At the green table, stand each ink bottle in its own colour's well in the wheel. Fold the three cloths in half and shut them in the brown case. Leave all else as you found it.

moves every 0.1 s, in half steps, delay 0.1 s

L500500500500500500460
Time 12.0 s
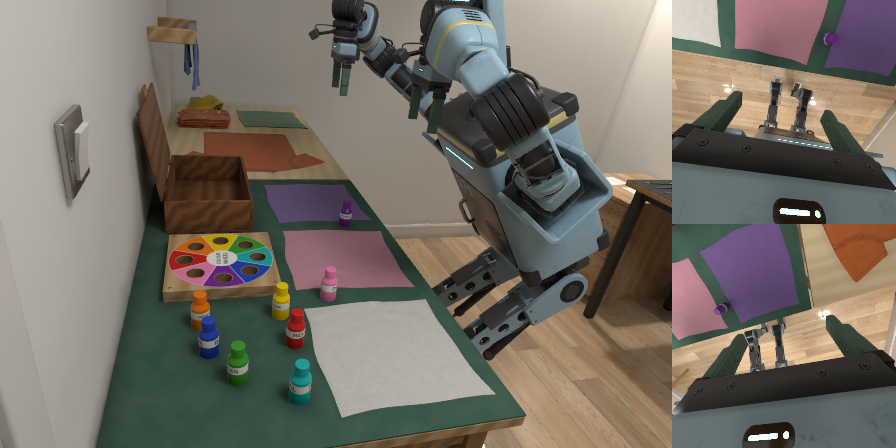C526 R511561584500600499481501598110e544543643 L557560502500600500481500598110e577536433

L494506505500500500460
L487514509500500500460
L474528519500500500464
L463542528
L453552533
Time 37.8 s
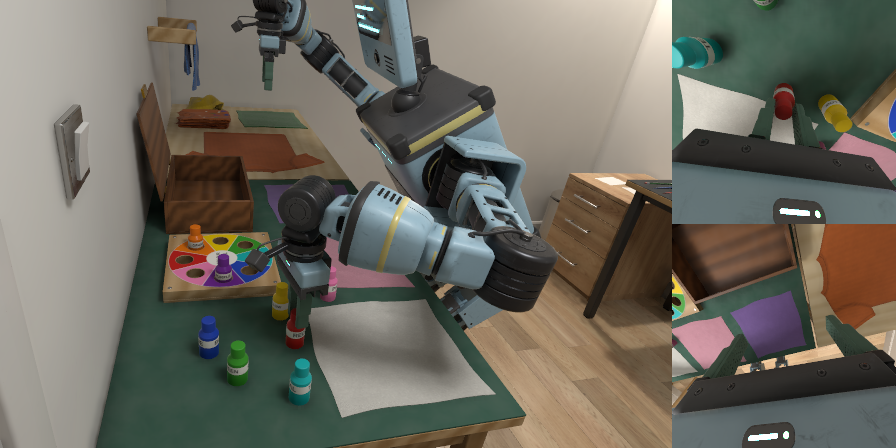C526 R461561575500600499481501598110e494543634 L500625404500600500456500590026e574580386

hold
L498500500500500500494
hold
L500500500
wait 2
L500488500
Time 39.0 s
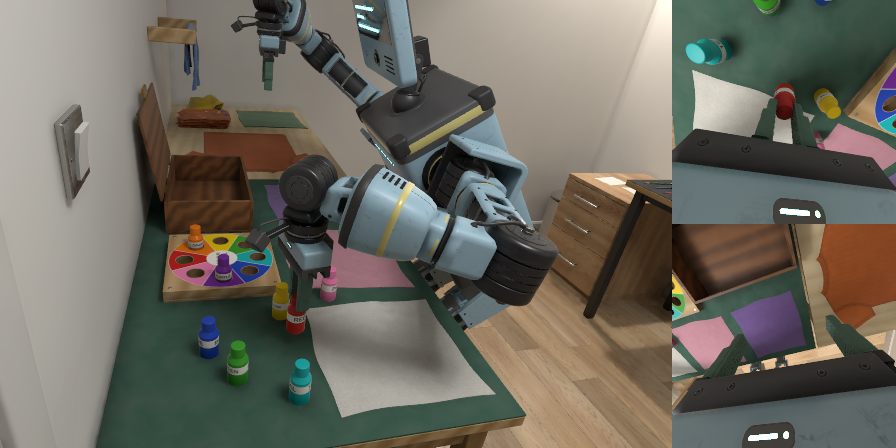C526 R461561575500600499482501598110e494543634 L500613404500600500456500590021e572576386

L476432519500502500500
L456454537500506500500
L441476548500508500500
L433494553500508500500e430480521
L432500557500508500500e430480525
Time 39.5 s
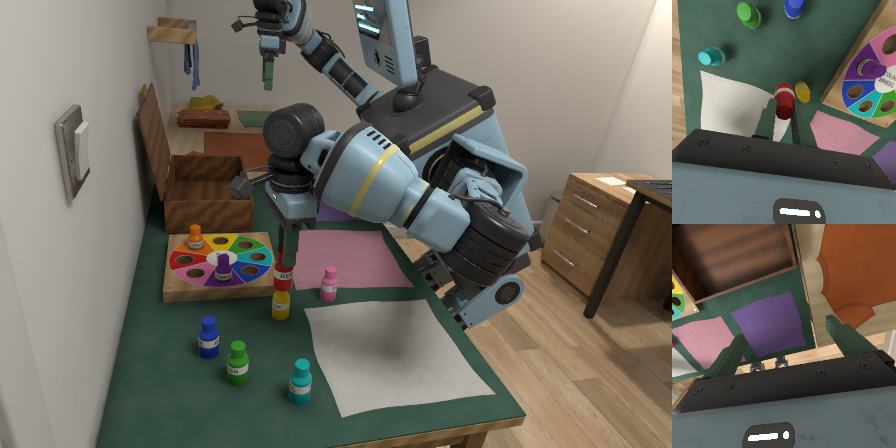C526 R461561575500600499482501598110e494543634 L489599412500600500461500592021e556570390

L434500557500508500500e431482529
L433500555500508500500
L433500555500508502500
L433500555500508502500
L431500555500508500500
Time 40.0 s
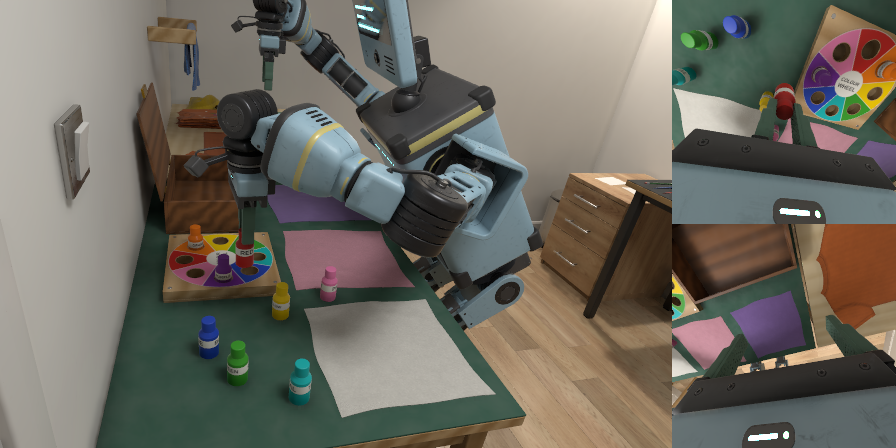C526 R461561575500600499482501598110e494543634 L470599427500600500468500595021e536567399

L431500555500508500500
L431500555498508502500
L433500555498508502500
L433500555500510502500
L433500555500510500500
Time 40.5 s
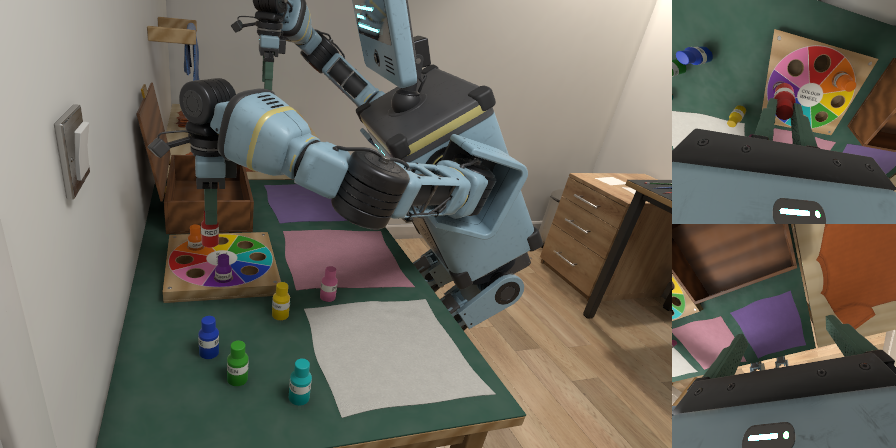C526 R461561575500600499482500598110e494543634 L451599442500600500475500597021e518565415

L435506553500508500500
L450534541500506502500
L469560527e480518524
L485568512e492524503
L496560502
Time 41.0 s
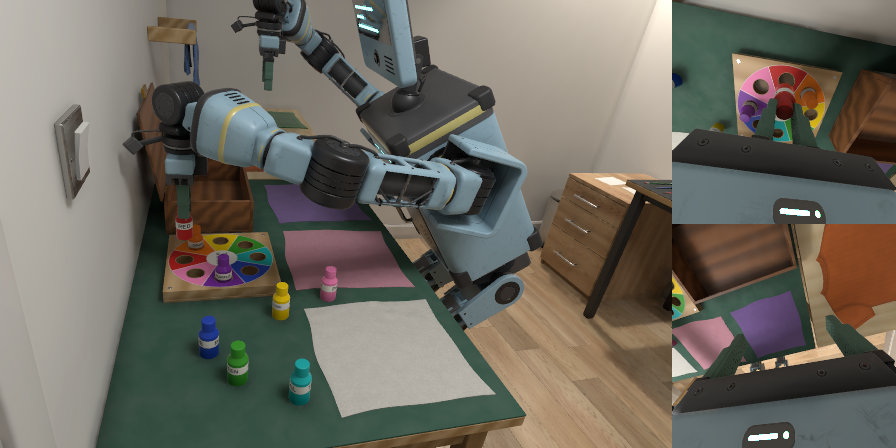C526 R461561575500600499482501598110e494543634 L438608453500600500481500598021e509568426

L502544500
L502526500
L500512500
hold
hold
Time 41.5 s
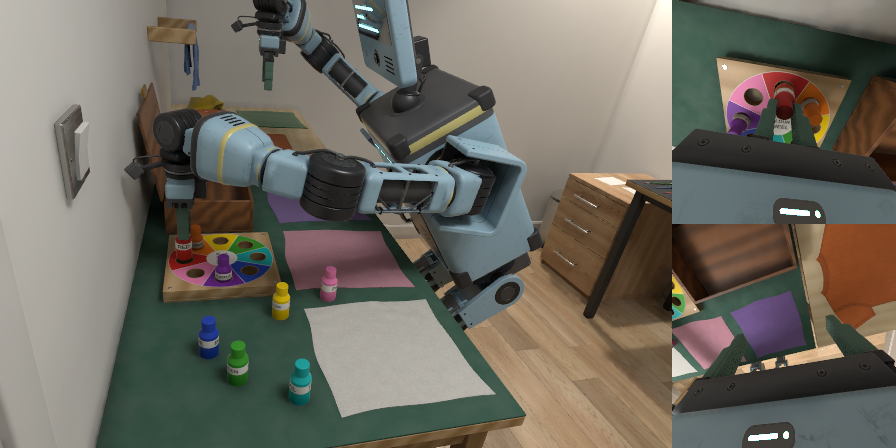C526 R461561575500600499481501598110e494543634 L438617453500600500481500598021e509572425

hold
L502502500
L502506498
L502510498
L500512500
L500512500
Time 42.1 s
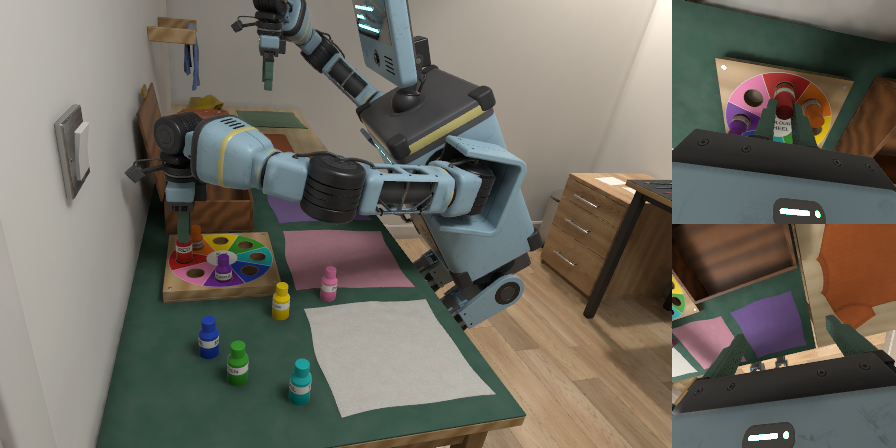C526 R461561575500600499482501598110e494543634 L438619453500600500481500598021e509573424

L500510500
L500510500
L500510502500502500500
L500510502
L500508500
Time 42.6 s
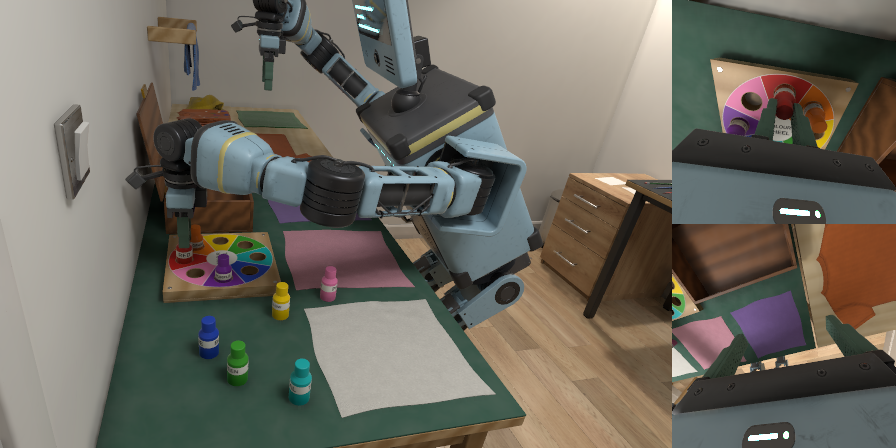C526 R461561575500600499482501598110e494543634 L438622453500600500481500598021e509574424

L500508500
L500506500
L500506500
L502506500
L502506500
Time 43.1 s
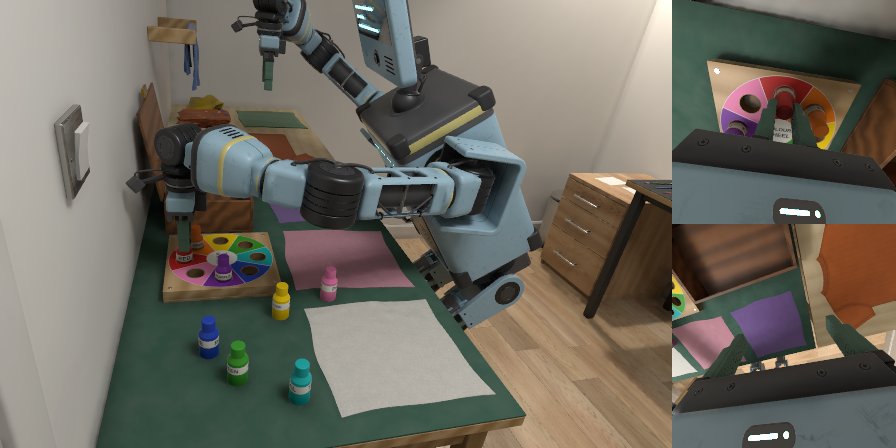C526 R461561575500600499482501598110e494543634 L438624453499600500481500598021e509575424

L500500500
hold
hold
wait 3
L500500500500500500523
hold
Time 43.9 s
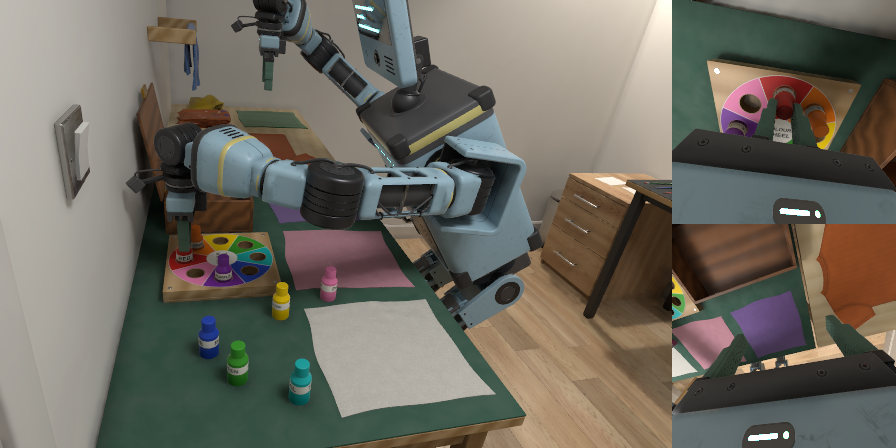C526 R461561575500600499482501598110e494543634 L438624453500600500481500598021e509575424

hold
hold
hold
hold
L500488500
L500472500
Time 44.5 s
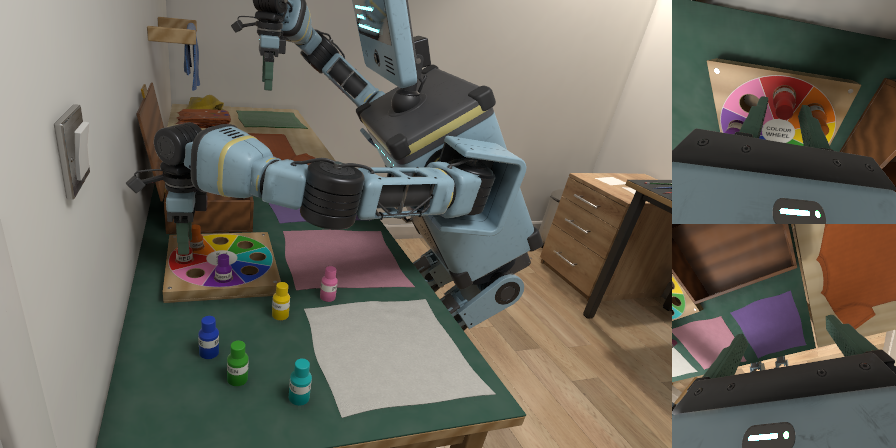C526 R461561575500600499482501598110e494543634 L438623453500600500481500598044e509574424

L502450500
L506438499
L528440495
L551454491
L571474485
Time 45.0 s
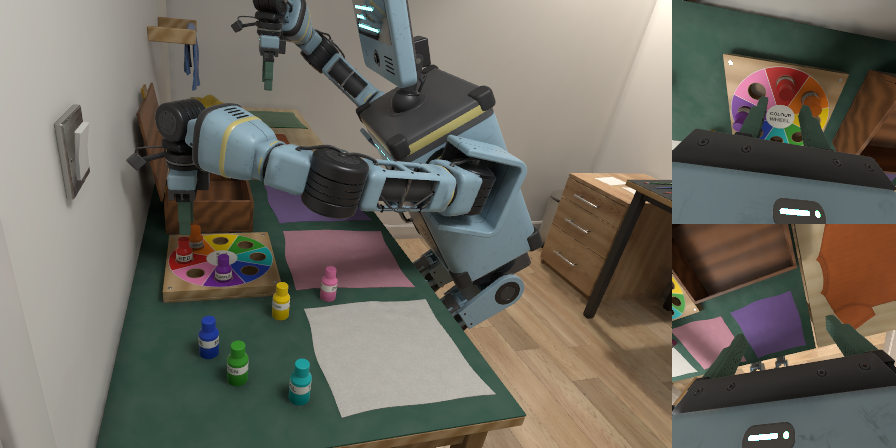C526 R461561575500600499482501598110e494543634 L442610453500600500482500598044e513568420

L581492484
L585500483500498498500
L585500485
L585500485e559500448
L585502483
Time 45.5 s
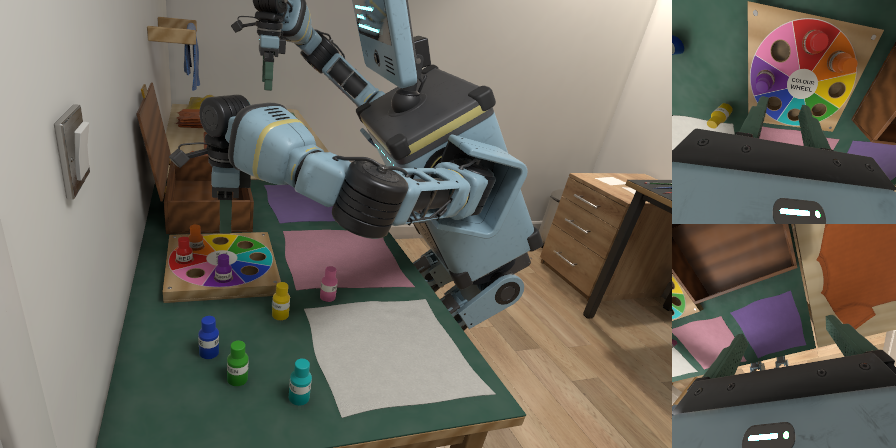C526 R461561575500600499482501598110e494543634 L464607449499600500481500598044e528569404

L585502483
L585500485
L585500485
L583500485
L583500483e567500469
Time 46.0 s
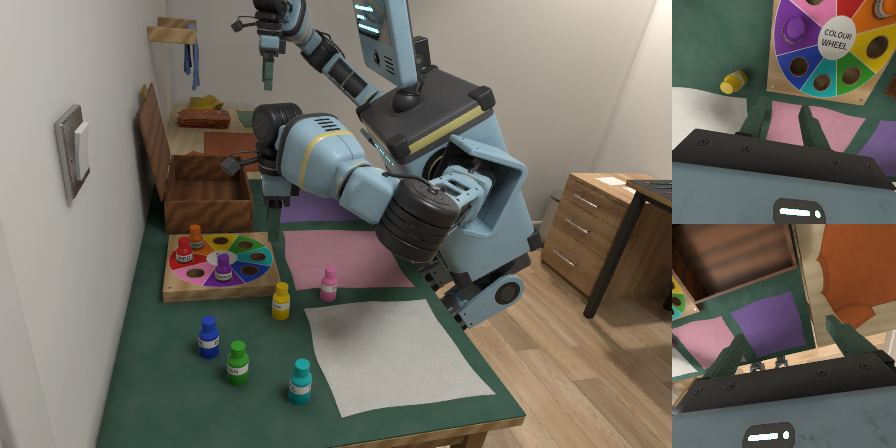C526 R461561575500600499482501598110e494543634 L487607445499600499481501598044e545571394

L585500483502500498500
L583502485
L579508486
L561532490
L539558492
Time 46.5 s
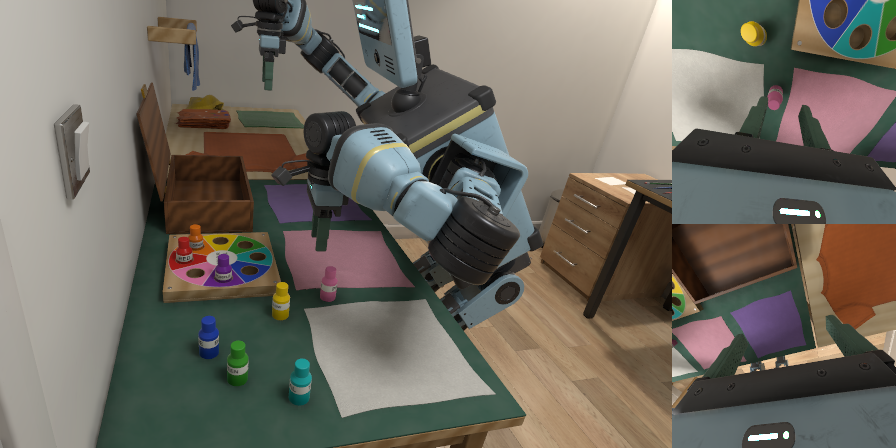C526 R461561575500600499482501598110e494543634 L509609441499600500481500598044e564574388

L520566496
L506560499
L500544500
L500526500
L500512500
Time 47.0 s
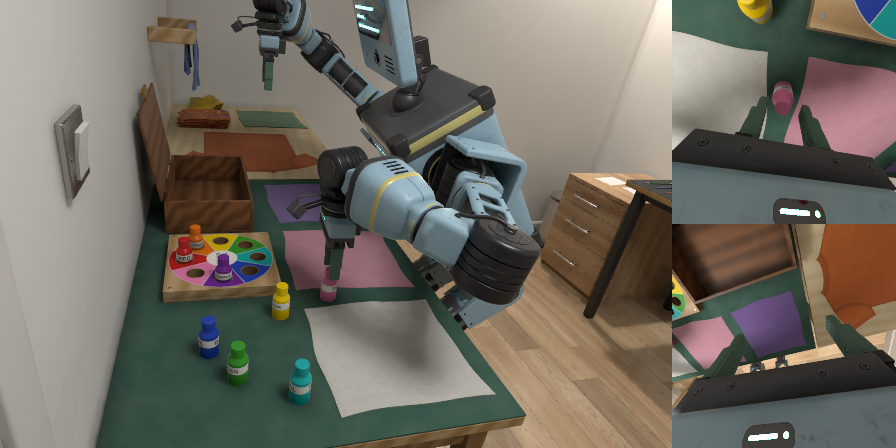C526 R461561575500600499482501598110e494543634 L513624440500600500481500598044e568579387

hold
hold
hold
L500500500500500500494
hold
L500500500500500500494
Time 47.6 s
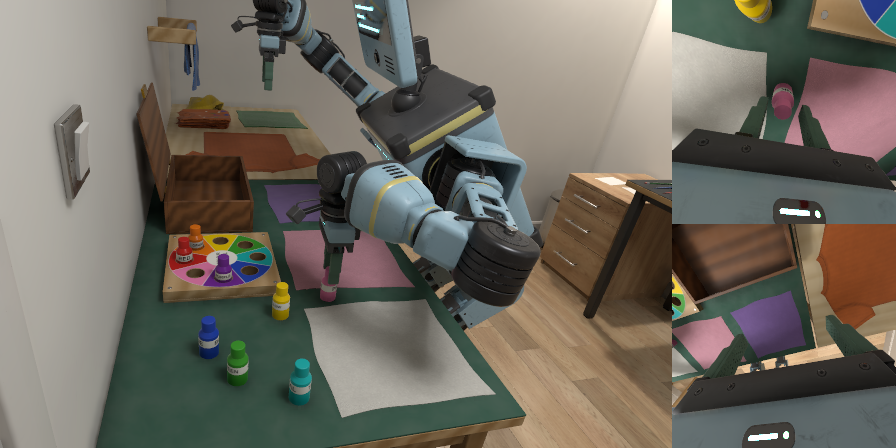C526 R461561575500600499482501598110e494543634 L513625440500600500481500598038e568579387

hold
L500500500500500500494
hold
L500500500500500500494
hold
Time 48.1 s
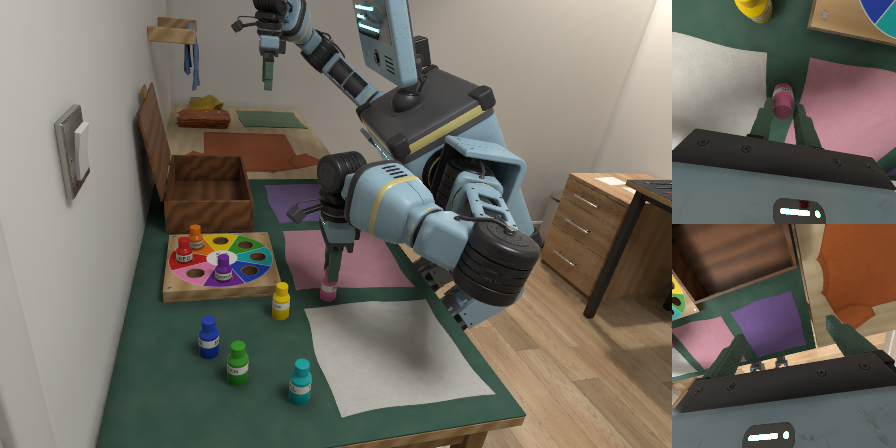C526 R461561575500600499481501598110e494543634 L513625440500600500481500598023e568579387

L500500500500500500494
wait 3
L500500500500500500494
hold
hold
L500488500
L500472500
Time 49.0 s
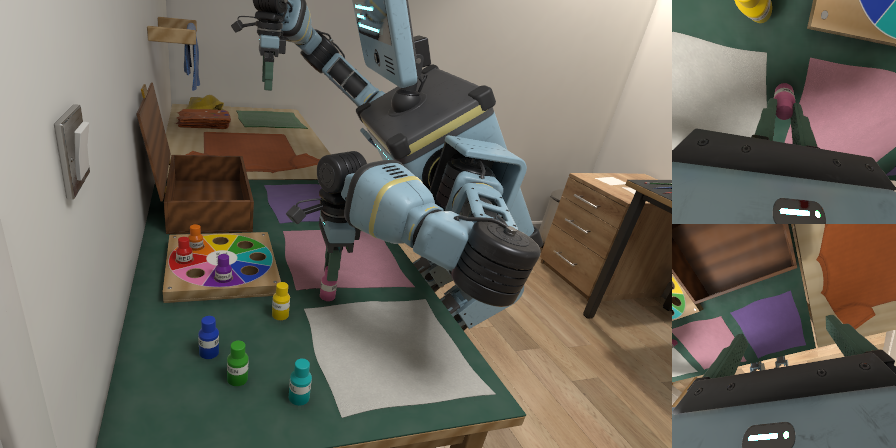C526 R461561575500600499482501598110e494543634 L513625440500600500481500598021e568579387

L498450500
L498432500e490476505
L498422500e486472505
L494420501e481468508
L472432501
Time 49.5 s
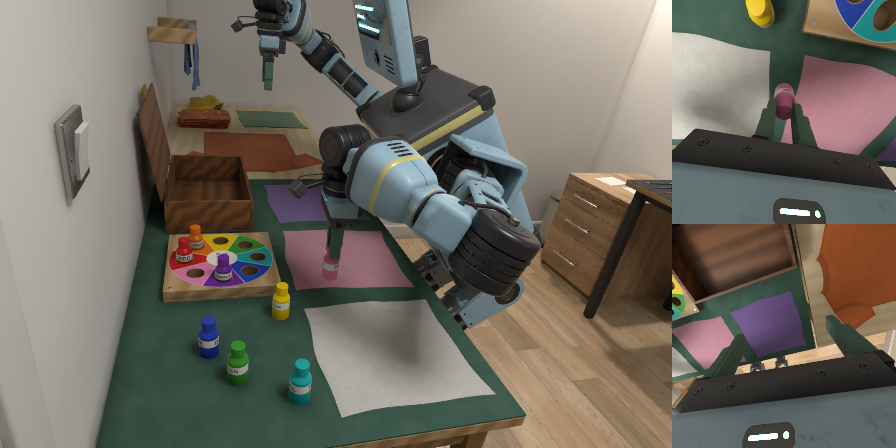C526 R461561575500600499482501598110e494543634 L513608440500600500481500598021e565572388

L446452502
L426476504
L418492504
L414500503
L414502503e442490526
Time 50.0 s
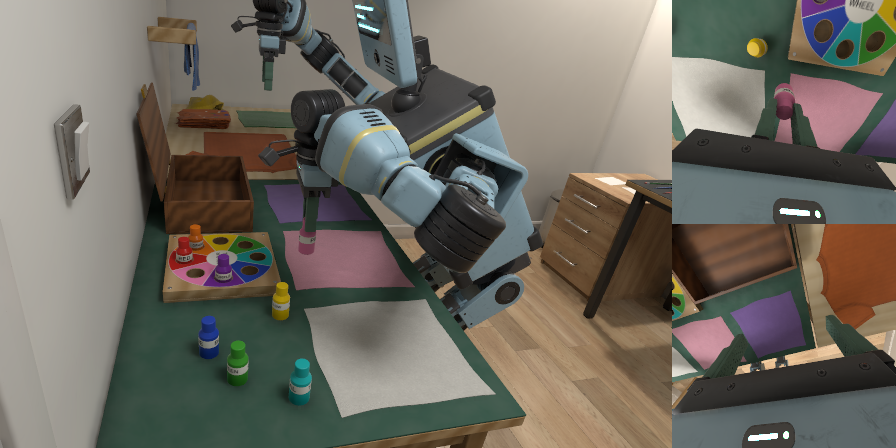C526 R461561575500600499482501598110e494543634 L496599441501600500481500598021e548568393

L414502503e443488530
L414500503498500502500e445488532
L414502503
L414502503
L414502503
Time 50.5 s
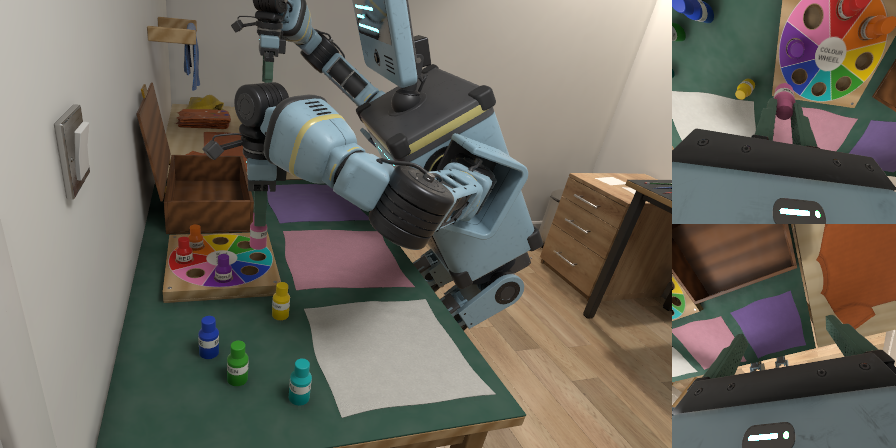C526 R461561575500600499482501598110e494542634 L472599441501600500481500598021e532566402

L414502503
L414504503
L418510500
L438536500
L460562500
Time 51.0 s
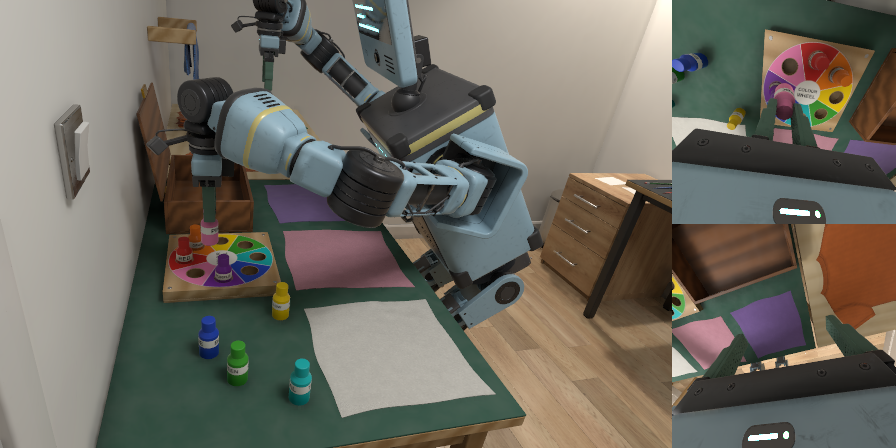C526 R461561575500600499482501598110e494542634 L450601442501600500481500598021e518567414

L480568498
L496560498
L502544500
L500528500
L500512500
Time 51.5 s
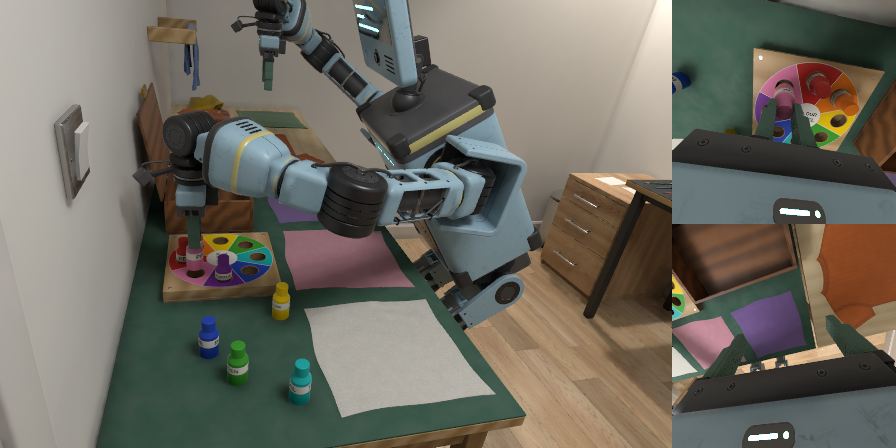C526 R461561575500600499481501598110e494542634 L446616442500600500481500598021e517573414

hold
hold
L500502500
L498506500e502494500
L498510500
L500510500
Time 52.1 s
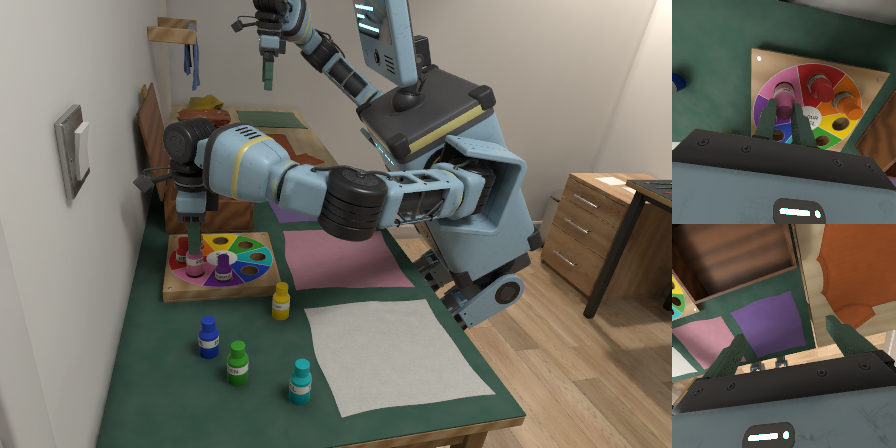C526 R461561575500600499481501598110e494542634 L446618442500600500481500598021e517573414

L502512500
L500512500
L500512502
L500510502
L500510500
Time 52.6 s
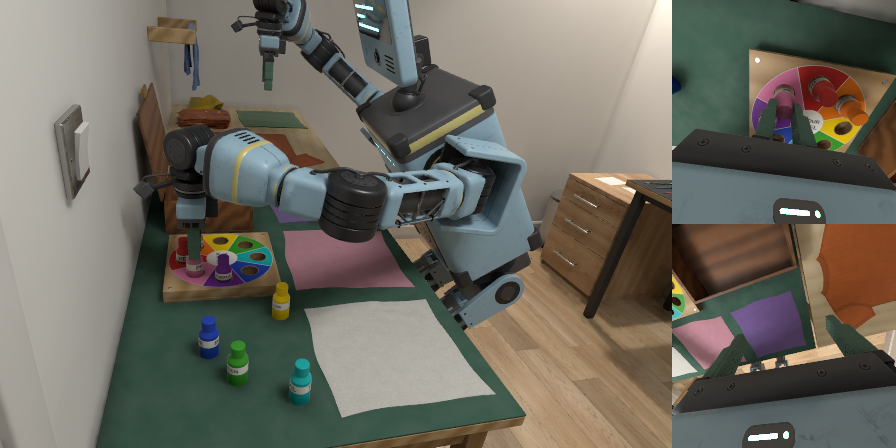C526 R461561575500600499482501598110e494542634 L446621442500600500481500598021e517575414

L500508500
L500508500
L500506500
L500504500
L500506500
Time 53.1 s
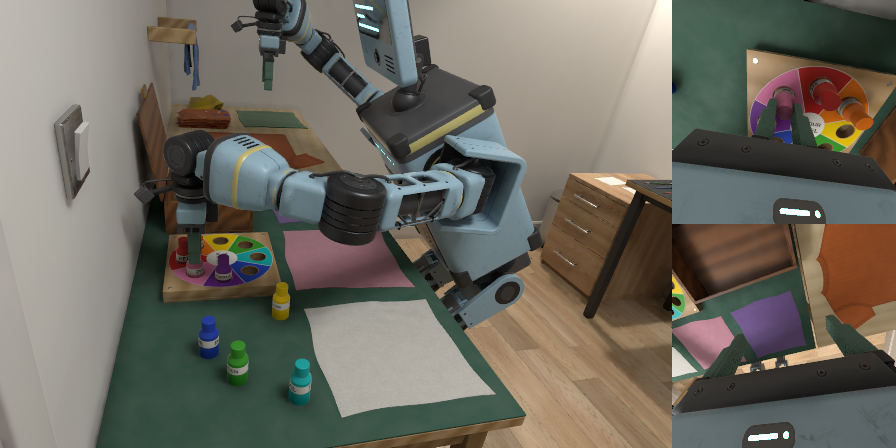C526 R461561575500600499482501598110e494542634 L446623442500600500481500598021e517575413

L500508500
L500500500
hold
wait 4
L500500500500500500523
hold
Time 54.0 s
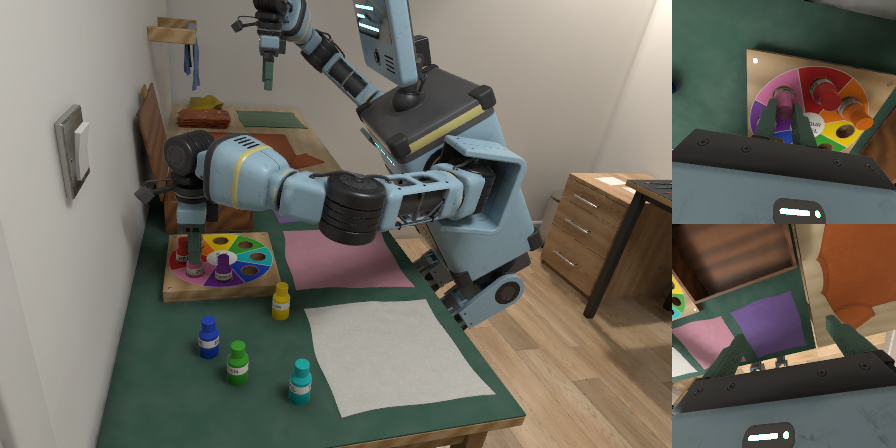C526 R461561575500600499482501598110e494542634 L446623442500600500481500598022e517575413

hold
hold
hold
hold
L500488500
L500472500
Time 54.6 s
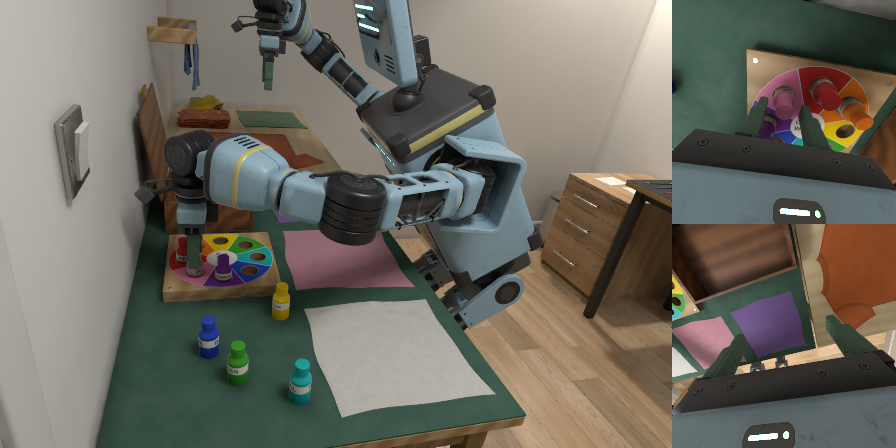C526 R461561575500600499482501598110e494542634 L446622442500600500481500598044e517575413

L500450500
L506438497
L527442487500498500500
L552458475500494500500
L569476467500492500500
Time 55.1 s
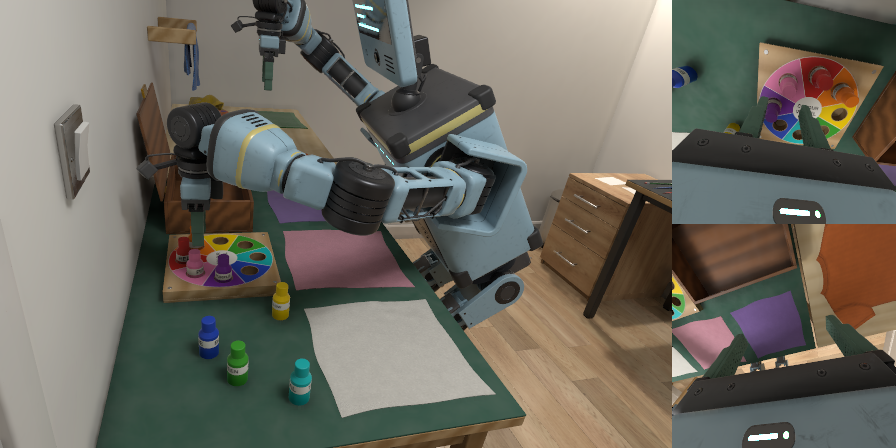C526 R461561575500600499482501598110e494542634 L452608439500600500479500598044e522569410

L577492466500492500500
L577500466500492500500
L577500464500490498500
L577500464500490498500
L579500464502492500500e574500460
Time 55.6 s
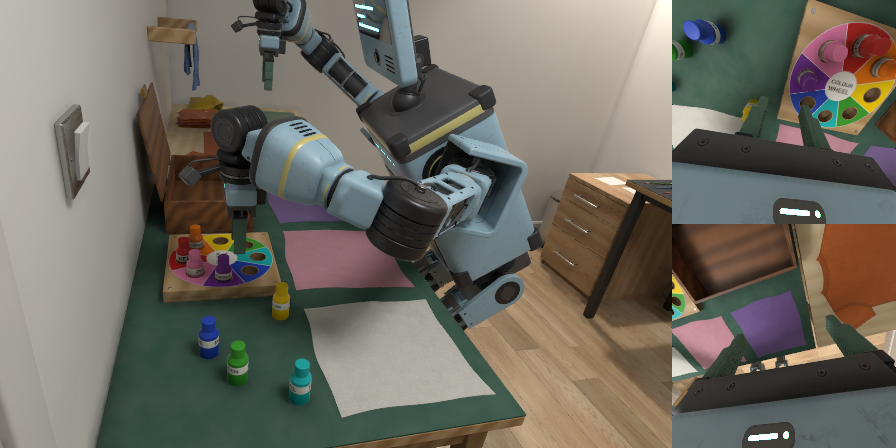C526 R461561575500600499482501598110e494542634 L473607430500600499471501596044e540571396

L579502464502492500500
L573510466500492498500
L556534476500494498500
L537558484
L517566492500498500500
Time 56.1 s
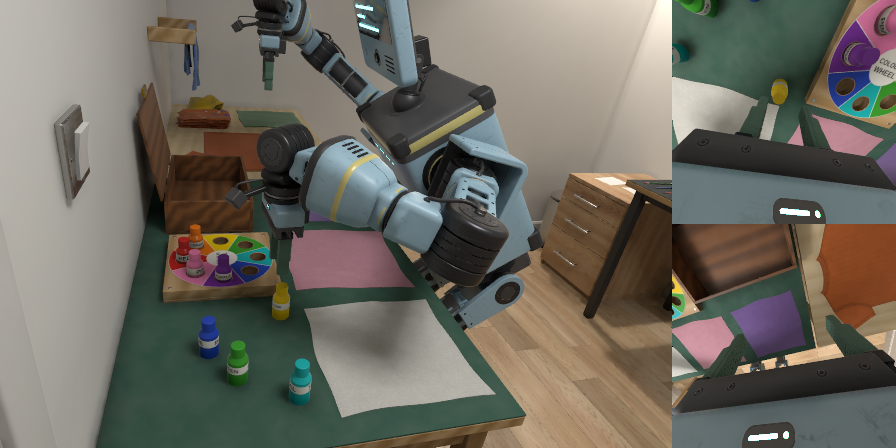C526 R461561575500600499482501598110e494543634 L490614422500600500465500594044e558575389

L506562497
L500544500
L500526500
L500512500
hold
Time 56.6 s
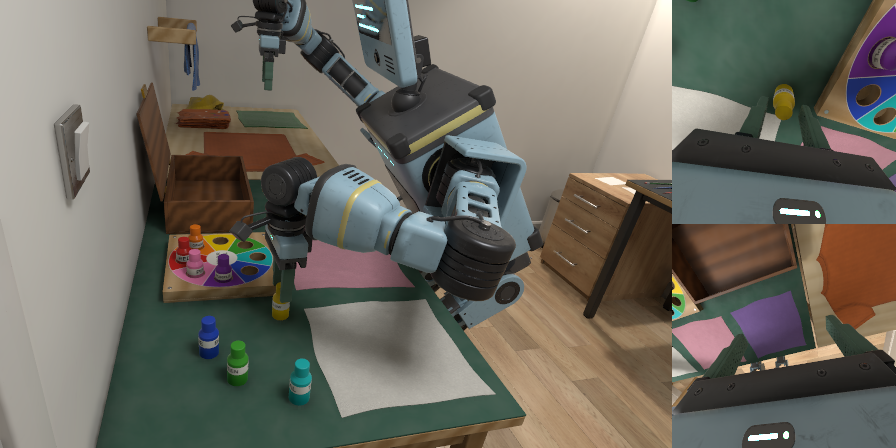C526 R461561575500600499482501598110e494543634 L491625422499600499464500593044e560579388

L500500500
hold
L500500500500500500494
hold
L500500500500500500494
hold
L500500500500500500494
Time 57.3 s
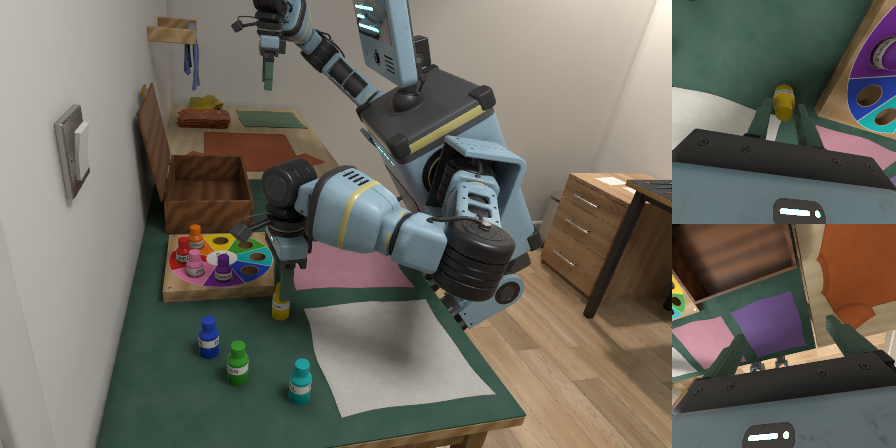C526 R461561575500600499482501598110e494543634 L491625422499600499464500593032e560579388

hold
L500500500500500500494
hold
L500500500500500498494
hold
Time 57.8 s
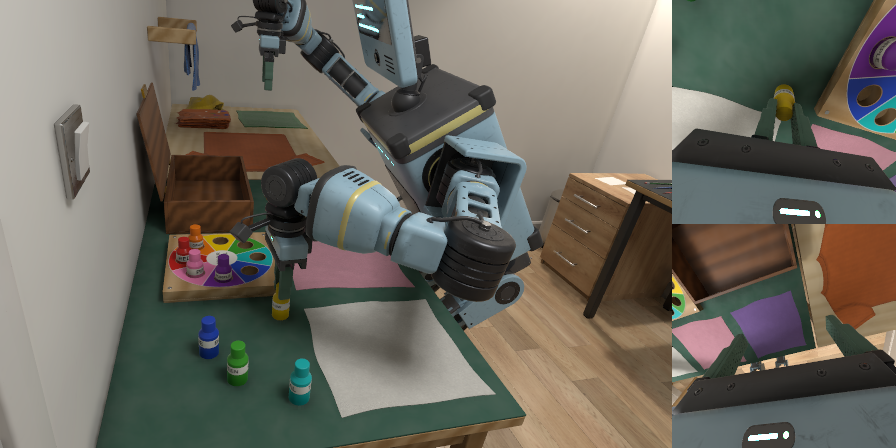C526 R461561575500600499482501598110e494543634 L491625422500600499464500593021e560579388

L500500500500500500500
hold
hold
L500488500
L500472500
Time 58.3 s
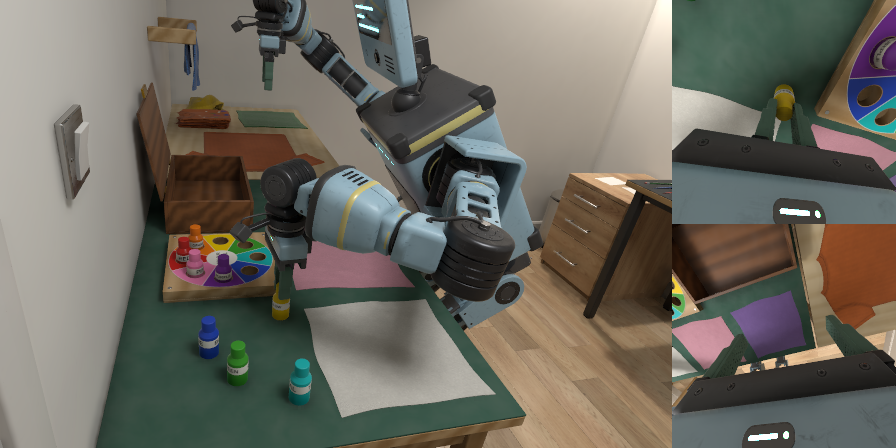C526 R461561575500600499482501598110e494543634 L491625422500600499464501593021e560578388

L498450500
L498432500
L498420500e489470507
L496418504e487464507
L484432524500502500500e467472513
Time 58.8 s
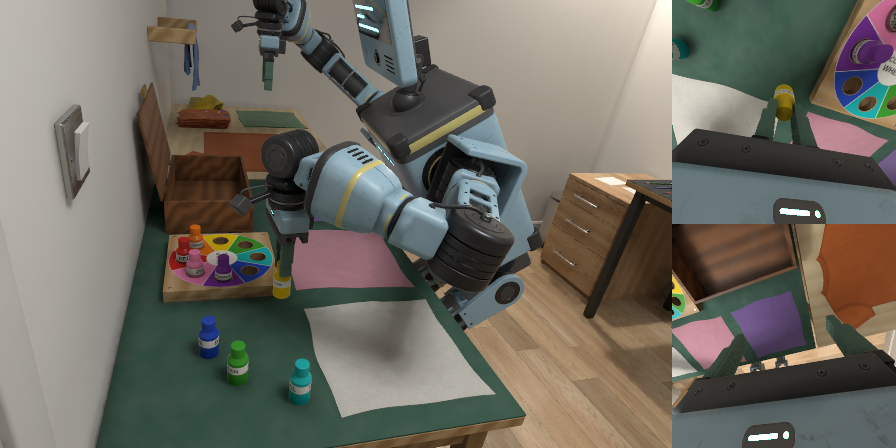C526 R461561575500600499482501598110e494542634 L491608422500600500464500593021e557572389

L469452545500504500500e446478522
L456476559500506500500e435480529
L450492565500506500500e433482533
L451500569500506500500
L451500571500506500500
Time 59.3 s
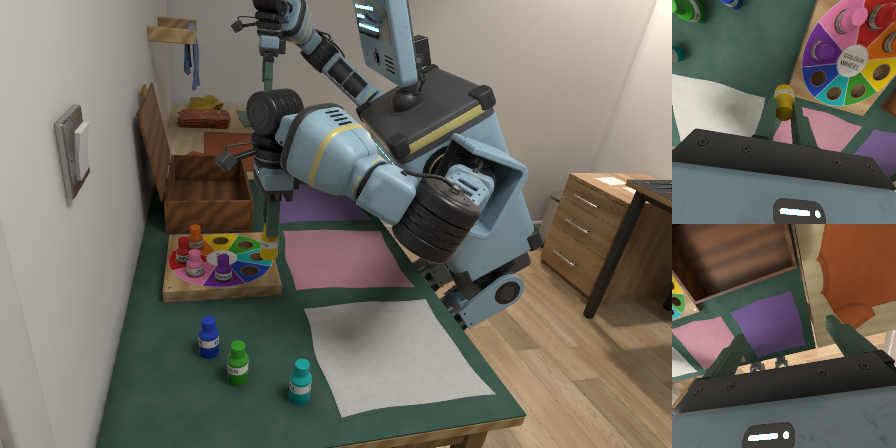C526 R461561575500600499482501598110e494542634 L480599436500600500469500595021e540567397

L451502569500506500500
L449502570500506502500
L449500570500506502500
L451498569500506500500e445484554
L451500569500506500500
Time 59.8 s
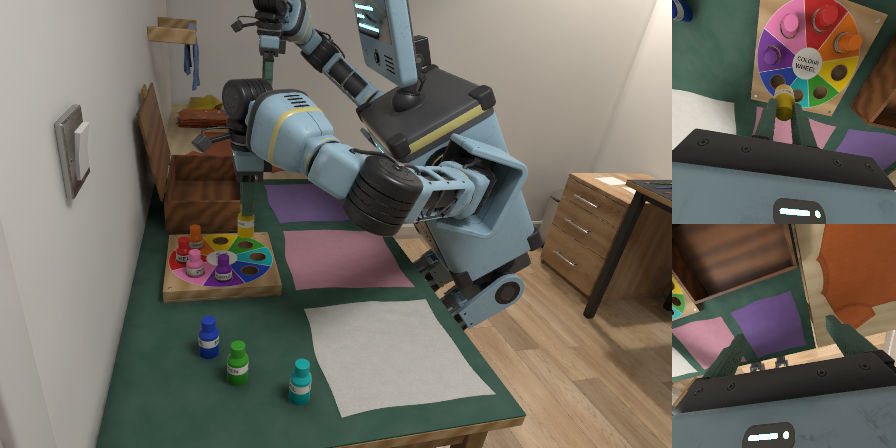C526 R461561575500600499482501598110e494542634 L466599455500600500474500597021e523564410

L449500570500508502500
L449502570500508502500
L453508567500506502500
L465534550500504500500
L477560531
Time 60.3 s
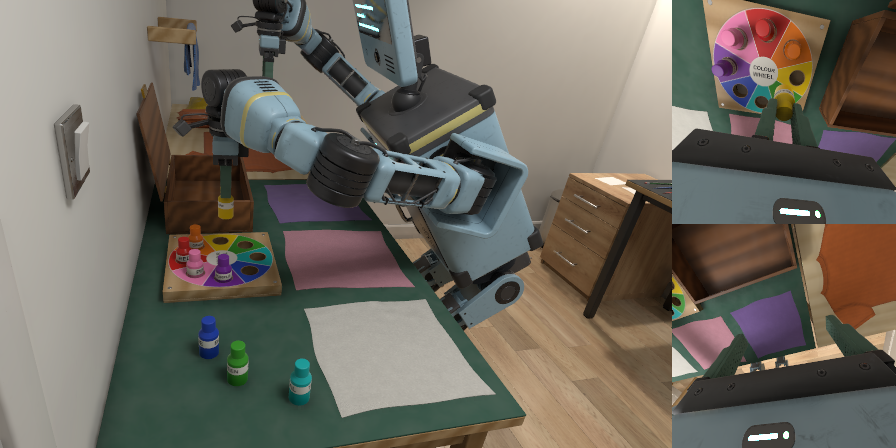C526 R461561575500600499482501598110e494542634 L453601474500600500480500598021e510565426

L489568513
L498560504
L502542500
L500526500
L500512500
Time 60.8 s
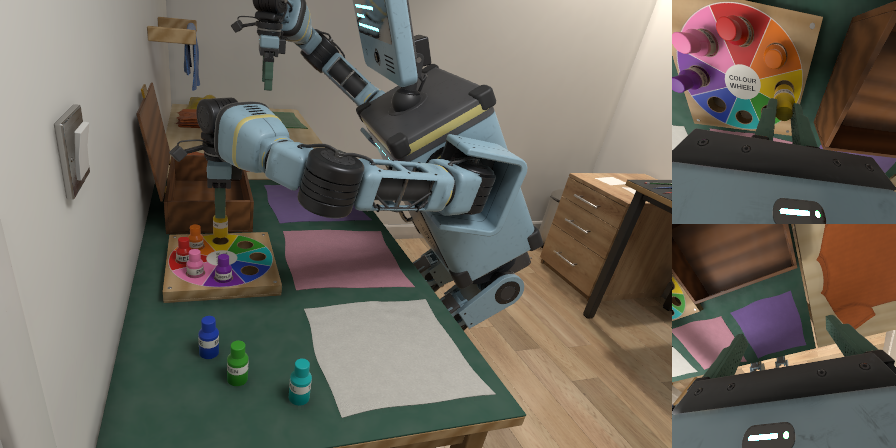C526 R461561575500600499481501598110e494542634 L450616476500600500481500598021e508572426

L500504500
hold
hold
L500502500
L500506500
L500510500
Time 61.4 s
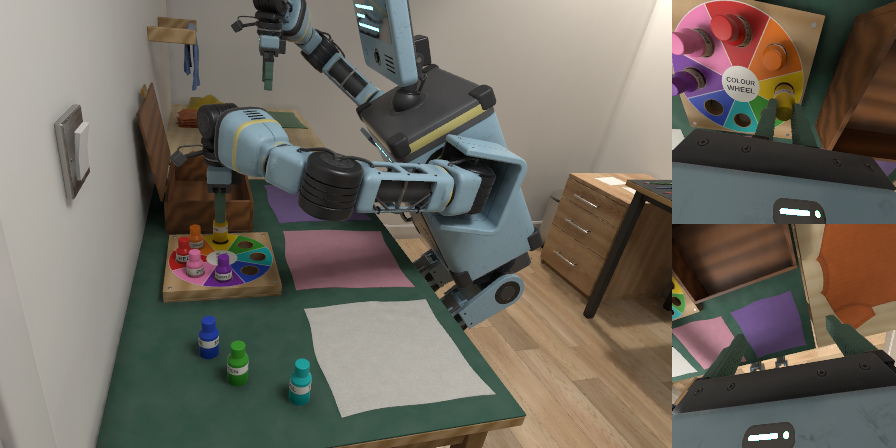C526 R461561575500600499482501598110e494542634 L450618476500600500481500598021e508572426

L500510500
L500510500
L502512500
L502512500500502500500
L500512500
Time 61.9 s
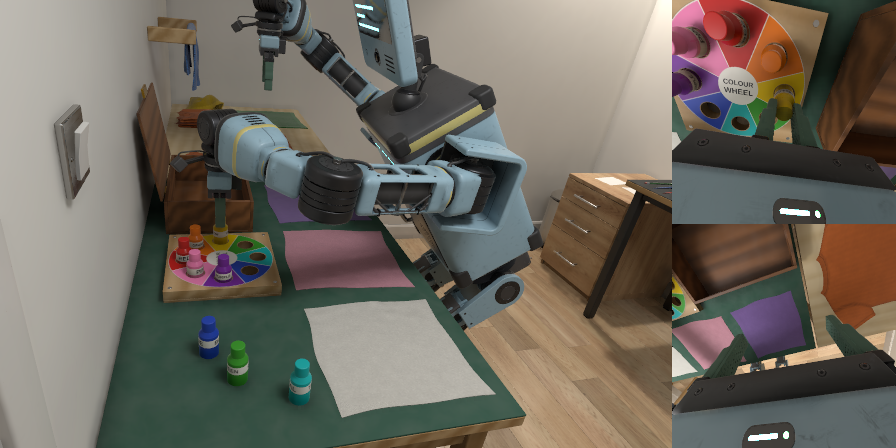C526 R461561575500600499482501598110e494542634 L451621476500600500481500598021e508574426

L500510500
L500508500
L500506500
L500506500
L500506500
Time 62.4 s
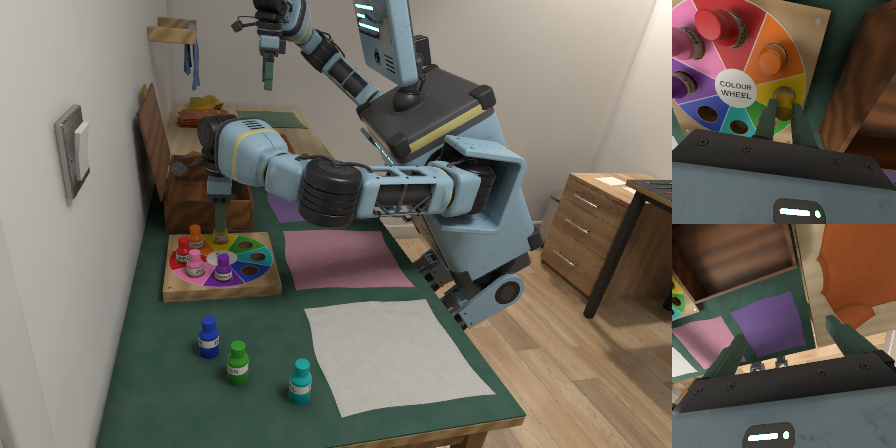C526 R461561575500600499482501598110e494542634 L451623476500600500481500598021e508575426

L500504500
L500506500
L500500500
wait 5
L500500502500500500523
hold
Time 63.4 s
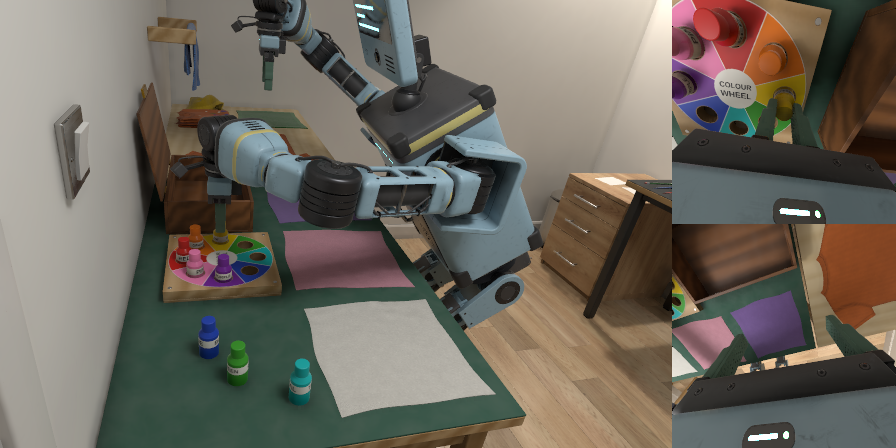C526 R461561575500600499482501598110e494542634 L451623476500600500481500598021e508575426

L500500500
hold
hold
hold
L500488500
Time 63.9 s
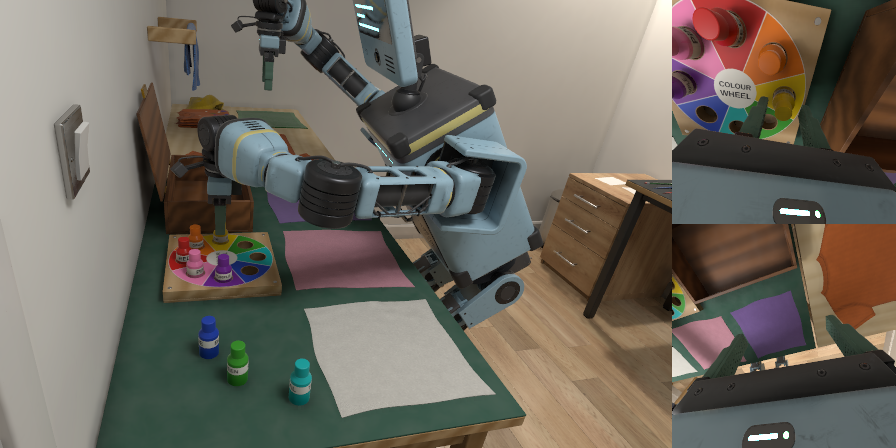C526 R461561575500600499482501598110e494542634 L451623476500600500481500598044e508575426

L500470500
L500448500
L501436494500498500500
L507442469500496500500
L516456442500494500500
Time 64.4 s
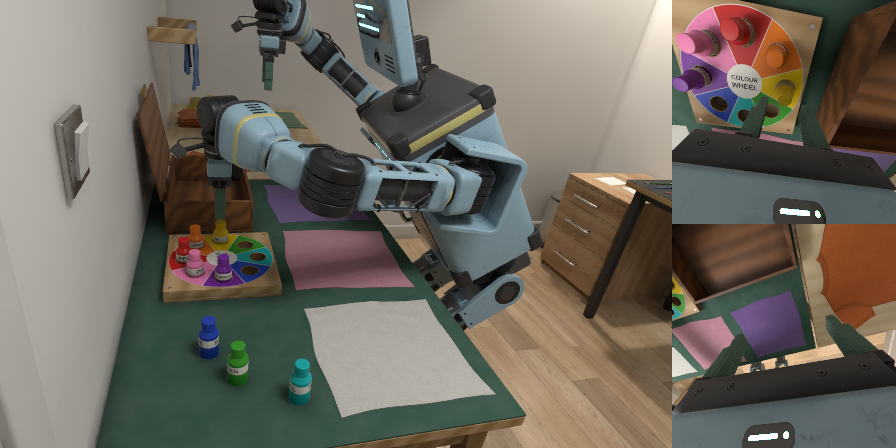C526 R461561575500600499482501598110e494542634 L451611474500600500480500598044e510569425

L520478426500492500500
L524494417500492500500
L523500415500492500500
L523500415500490500500
L523502415500490500500e547500453
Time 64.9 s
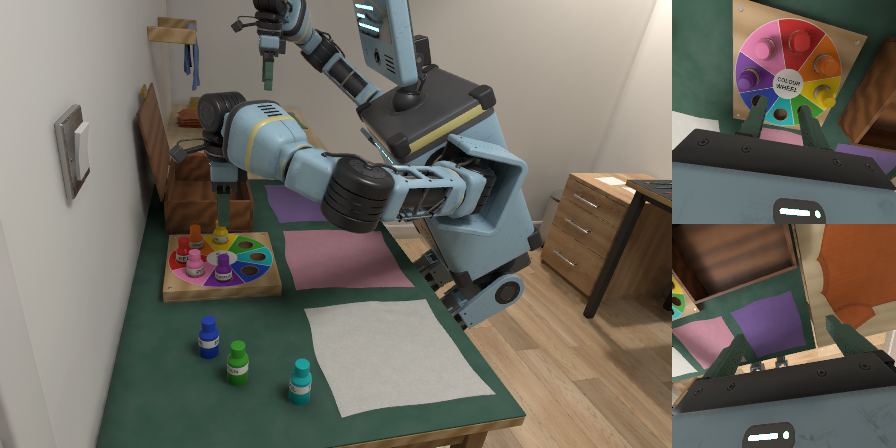C526 R461561575500600499482501598110e494542634 L458607452499600500472500596044e521570410

L523502415500492498500
L524500417500492498500
L524498417500490500500
L523500415500490500500
L523500415500492500500
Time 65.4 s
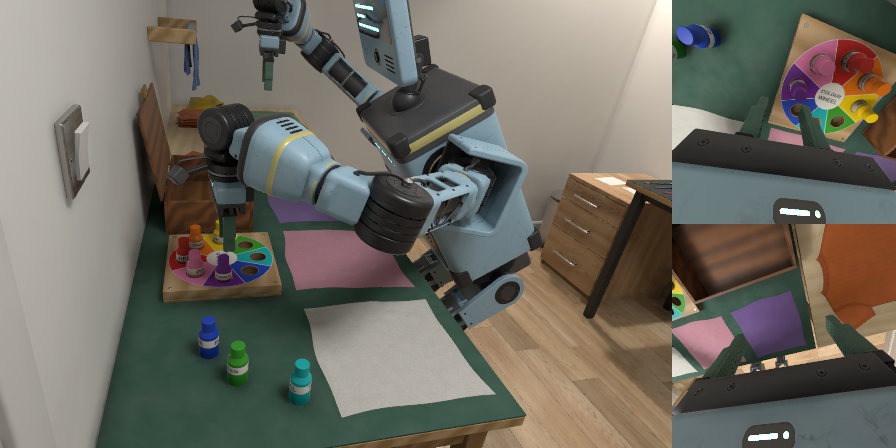C526 R461561575500600499482501598110e494542634 L465608429500600500464500593044e534571400

L523500415500492500500
L523500415498490500500
L523500415498490500500
L523500415500492500500e538500482
L523500415500492500500e535496484
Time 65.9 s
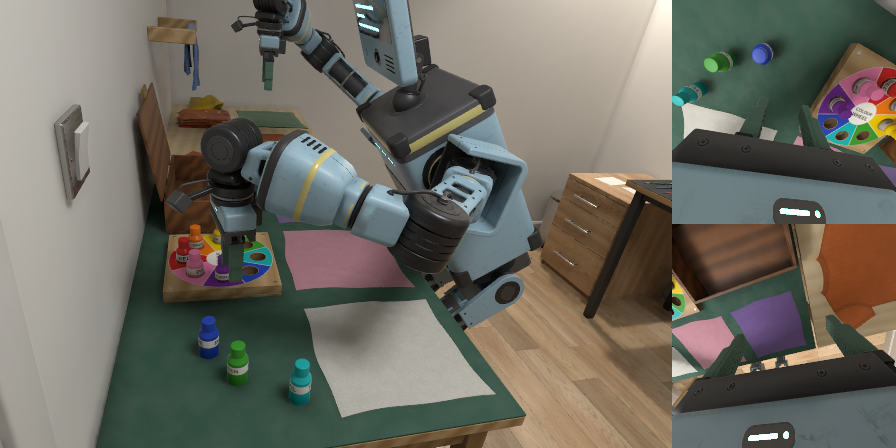C526 R461561575500600499482501598110e494542634 L472608405500600500456500590044e546573393

L523500415500490500500
L523502415500490500500
L524508419498492500500
L518532436498494500500
L512558459500496500500
